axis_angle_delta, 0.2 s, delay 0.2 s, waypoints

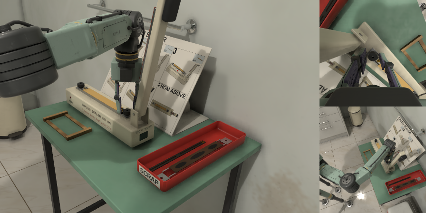R 675 -323 97, 0 0 -100, -41 91 0, 35. Base. Camera 11 -690 477, 83 33 -44, 39 -92 5

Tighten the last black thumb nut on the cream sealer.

position: 0.1 0.1 -0.1; rotation: 0.00 0.00 1.00 49.1
base: 0.0 0.0 0.0
